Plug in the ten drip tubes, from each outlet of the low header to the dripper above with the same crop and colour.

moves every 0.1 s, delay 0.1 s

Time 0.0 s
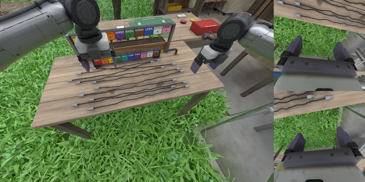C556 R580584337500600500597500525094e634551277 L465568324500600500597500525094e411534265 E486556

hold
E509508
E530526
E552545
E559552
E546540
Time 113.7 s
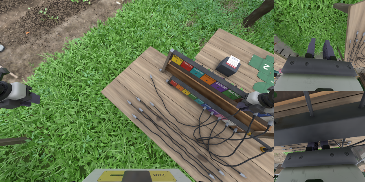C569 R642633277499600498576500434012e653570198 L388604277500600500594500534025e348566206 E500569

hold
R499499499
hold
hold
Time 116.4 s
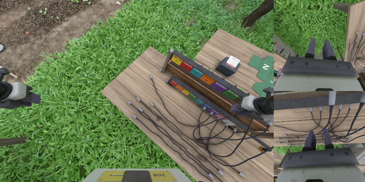C569 R619625271501600501585499448025e653570200 L388604277500600500594500534025e348566206 E500569

R442512512500481501500
R442512512499482501500
R442512512500482500500
R443512512500482500500e485491567
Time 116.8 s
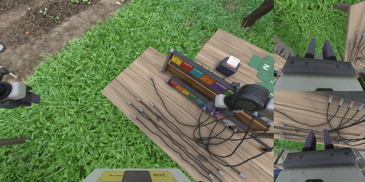C569 R595629276501600500596499472025e651566224 L388604277500600500594500534025e348566206 E500569

R442512512500481501500e479492569
R442512513500481501500e472494570
R443512512500482500500e466499568
R443511512500482500500e462500564
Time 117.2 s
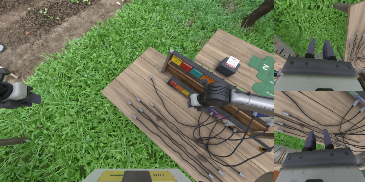C569 R571635281501600501600499499025e640564252 L388604277500600500594500534025e348566206 E500569

R443512512500482500500
R443514512500481500500
R447519511500481501500
R452525510500480501500e454514539
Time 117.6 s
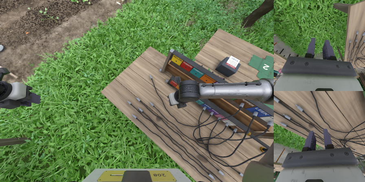C569 R547640286501600501597499525025e620567276 L388604277500600500594500534025e348566206 E500569

R462534508500480500500e458517531
R470541507500479500500
R482549504500480500500
R490553502500481500500
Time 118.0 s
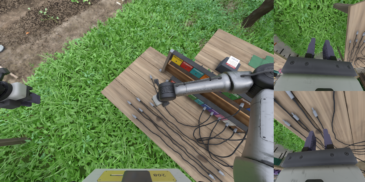C569 R532655289501600501585499552025e605576286 L388604277500600500594500534025e348566206 E500569

R497547501500484500500
R500536500500488500500e489518502
R501519500
R501507500
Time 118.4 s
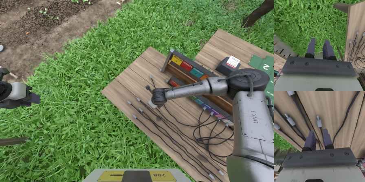C569 R531673289501600500573499568025e600584287 L388604277500600500594500534025e348566206 E500569

hold
hold
R501510501500499500500
R502520502
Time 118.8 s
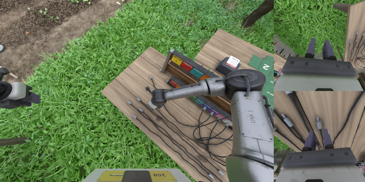C569 R531674290501600501573499569025e600585287 L388604277500600500594500534025e348566206 E500569

R502526501
R501524500500500501500
R500516500
hold
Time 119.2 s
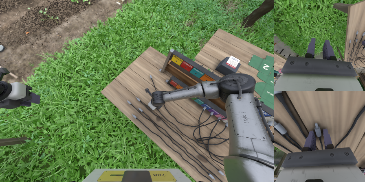C569 R532684290500600500572500569025e599591286 L388604277500600500594500534025e348566206 E500569

hold
R500499500500500500475
hold
hold
hold
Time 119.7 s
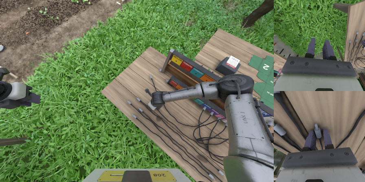C569 R532684290500600500572500569019e599591286 L388604277500600500594500534025e348566206 E500569

hold
hold
hold
hold
R501488501500501500500
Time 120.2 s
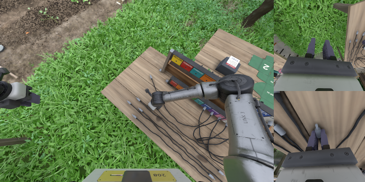C569 R532684290500600500572500569012e599591286 L388604277500600500594500534025e348566206 E500569

R505478501500503500500
R516479504500509500500e516483496
R527488505500516500500
R532495506500519500500
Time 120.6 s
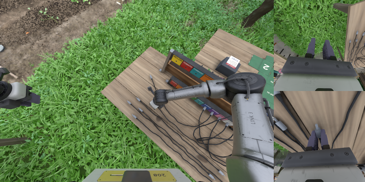C569 R537677291500600501580500560012e605586284 L388604277500600500594500534025e348566206 E500569

R533499506500520500500
R532500505500520500500
R532500505500520500500
R533500503500520500500
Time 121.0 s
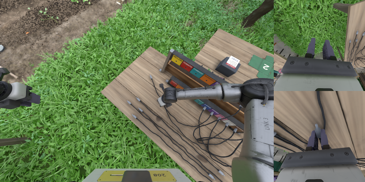C569 R551676294500600501594500535012e617585276 L388604277500600500594500534025e348566206 E500569

R533500501500520500500e523495481
R532500498500520500500
R531499497500520499500
R532500493500520500500
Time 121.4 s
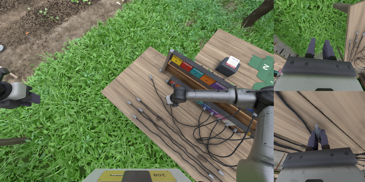C569 R564676293500600500600500506012e626584268 L388604277500600500594500534025e348566206 E500569

R532500491500520500500
R532500490500520500500
R531500490500520500500
R531500490500520500500e518495475
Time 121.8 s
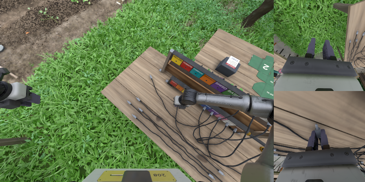C569 R577676290500600500597500477012e635583256 L388604277500600500594500534025e348566206 E500569

R531499489500520500500e517493475
R532498490500519500500e517493473
R532497490500519500500e515494473
R532496491500520500500e514493473
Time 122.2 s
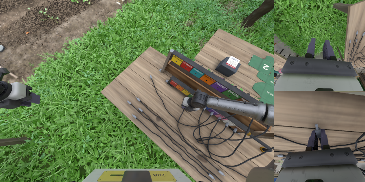C569 R590675285500600500587500451012e642580246 L388604277500600500594500534025e348566206 E500569

R532494494500519500500
R531495500500513500500
R527497505500507500500
R516499505500503500500
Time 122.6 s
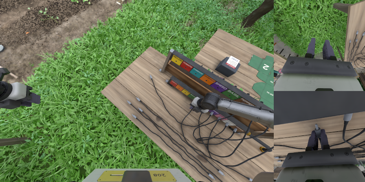C569 R603674285500600500576500435012e646577237 L388604277500600500594500534025e348566206 E500569

hold
R500500500
hold
R500500501
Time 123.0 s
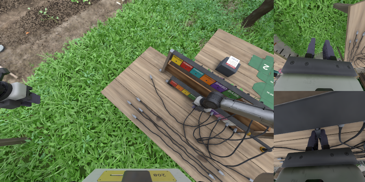C569 R604673285500600500575500434012e647577236 L388604277500600500594500534025e348566206 E500569

R502501503
R504501506
R507501509
R510500511
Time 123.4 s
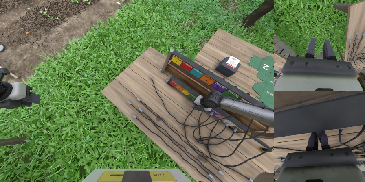C569 R606674287500600500575500434012e646577237 L388604277500600500594500534025e348566206 E500569

R512498513
R513496516501500499500
R514495517
R515495518503500498500
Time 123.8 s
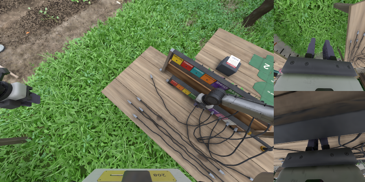C569 R608674290499600498575499434012e647577239 L387604277500600500594500534025e348566207 E500569

R515495518
R512495515
R506497508
R499499501503501498500
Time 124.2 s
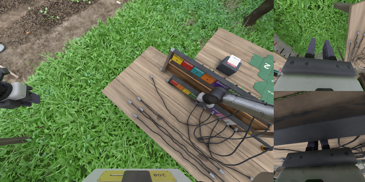C569 R609674290499600499575500434012e646577238 L388604277500600500594500534025e348566207 E500569

R498499499
R498499499501500500500
hold
hold
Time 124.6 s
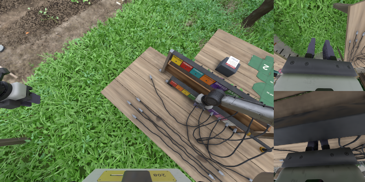C569 R608674290500600500575500434012e646578237 L388604277500600500594500534025e348566206 E500569

R498499499500500500513
hold
hold
hold
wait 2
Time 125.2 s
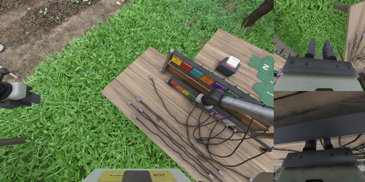C569 R608674289500600500575500434025e646578237 L388604277500600500594500534025e348566206 E500569

hold
hold
R496490495
R490479490500499500500
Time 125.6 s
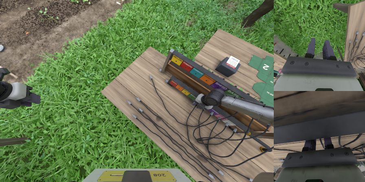C569 R608674289500600500575500434025e646577237 L388604277500600500594500534025e348566206 E500569

R478472484500497500500
R467471484500495500500e502490498
R458471499500490500500
R455472516500485500500
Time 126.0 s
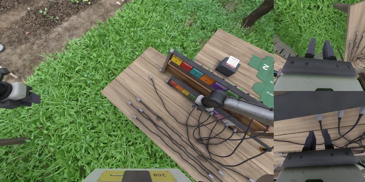C569 R597662284500600501578500438025e647573236 L388604277500600500594500534025e348566206 E500569

R454473526499481500500
R455474528499481500500
R453477526500481500500
R451479524500481500500e473492545
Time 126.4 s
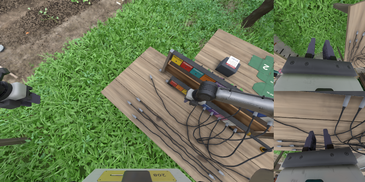C569 R579651294501600500592500460025e639572253 L388604277500600500594500534025e348566206 E500569

R448482519500480500500e469492545
R446485515500480500500e465493544
R443490509500480500500
R442493505500480500500
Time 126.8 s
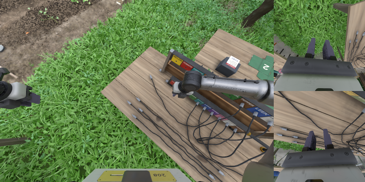C569 R557644301501600500599499488025e625570272 L388604277500600500594500534025e348566206 E500569

R441497501500480500500
R441499498500481501500e454502534
R442502496500481501500e452502531
R444503497500481500500e449504528
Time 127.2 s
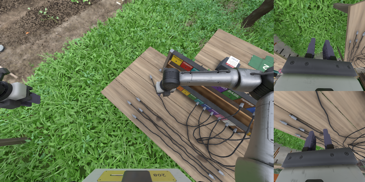C569 R533643301500600500599500516025e606571286 L388604277500600500594500534025e348566206 E500569

R448509497500480500500e451507523
R454517497500480500500
R464526497500480500500
R473536498500480500500
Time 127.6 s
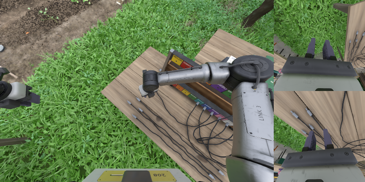C569 R512648300501600500590499543025e587576294 L388604277500600500594500534025e348566206 E500569

R483544499500480501500
R491550500500481501500
R497545500500485500500e487524498
R500534500500489500500e492517498
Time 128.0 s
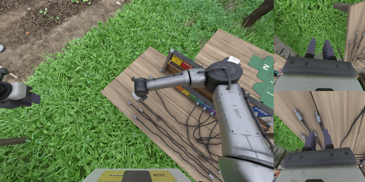C569 R505666299500600500575500566025e579587294 L388604277500600500594500534025e348566206 E500569

R501518500500494500500e496508499
R501507500
hold
hold
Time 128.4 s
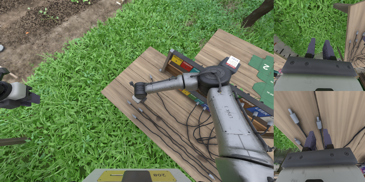C569 R506673300500600500570500572025e577589294 L388604277500600500594500534025e348566206 E500569

R500510500
R501521500
R501527500
R501524501
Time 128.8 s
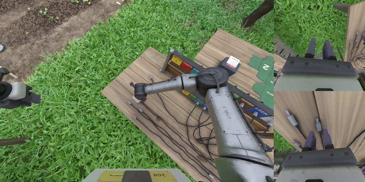C569 R506679300501600500570500572025e576593293 L388604277500600500594500534025e348566206 E500569

R500515501
R500506500
hold
R500500500500499500475
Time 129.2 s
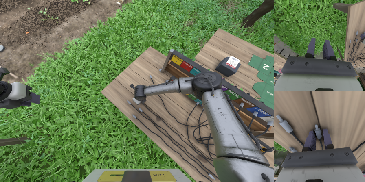C569 R506684300500600500570500571025e576596292 L388604277500600500594500534025e348566206 E500569

hold
hold
hold
hold
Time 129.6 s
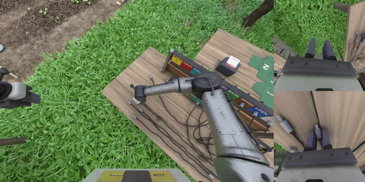C569 R506684300500600500569500572013e575596292 L388604277500600500594500534025e348566206 E500569

hold
hold
hold
R502487500500502500500
R506477499500504500500e511483503
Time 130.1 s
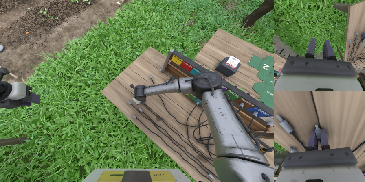C569 R506682300500600500570500572012e576595292 L388604277500600500594500534025e348566206 E500569

R519478498501510500500
R532489495500516500500
R539496493500520500500
R540499493500521500500
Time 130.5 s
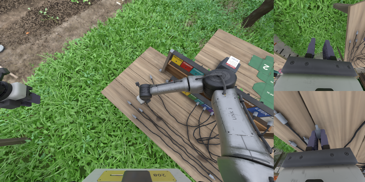C569 R517676298500600501583499556012e588591290 L388604277500600500594500534025e348566206 E500569

R539500494500520500500e537497486
R539500495500520500500e536496485
R540500496500520500500e535497483
R540500496500521500500e536498480
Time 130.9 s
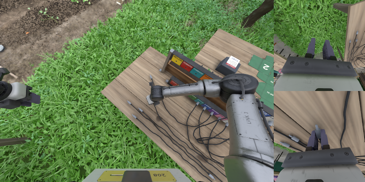C569 R533676296500600501595500530012e603590284 L388604277500600500594500534025e348566206 E500569

R539500496500521500500e534497479
R538500496500520500500e532498478
R539500496500520500500e531496477
R539500496499520500500
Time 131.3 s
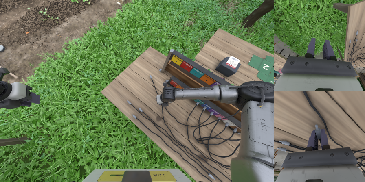C569 R549676294500600501600500501012e617589275 L388604277500600500594500534025e348566206 E500569

R540500496499521500500
R539500497500521500500
R539500496501520500500
R539499497500520500500
